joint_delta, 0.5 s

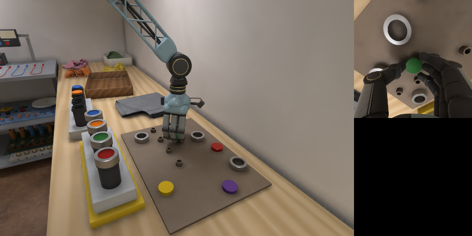R joints 19 59 -34 94 -138 -42 -66, 567 -483 845, -5 0 -100, -99 12 5, 41, tips 0 -30 175, 30 23 177, 0 33 179, -30 24 177. Torso joints 581. Camera -123 -554 1279, 88 9 -46, 11 -99 2

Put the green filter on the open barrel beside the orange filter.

R391429454580506476639485t500507498i500500500m500489498r500500500 T501
